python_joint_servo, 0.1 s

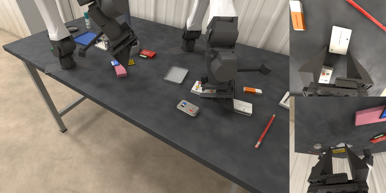R joints 42 -11 121 42 71 -44, 271 -75 105, 11 54 -83, -99 2 -11, 42. L joints 18 26 102 44 108 -114, 480 262 19, 21 25 -94, 76 -65 0, 64. Camera 804 -150 442, -70 20 -68, 27 96 0
right.servo_j([0.728, -0.188, 2.109, 0.735, 1.231, -0.766])
right.gripper.move(0.042)
left.servo_j([0.306, 0.448, 1.789, 0.772, 1.883, -1.996])
left.gripper.move(0.064)

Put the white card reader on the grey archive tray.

right.gripper.move(0.032)
left.servo_j([0.306, 0.451, 1.792, 0.764, 1.883, -1.996])
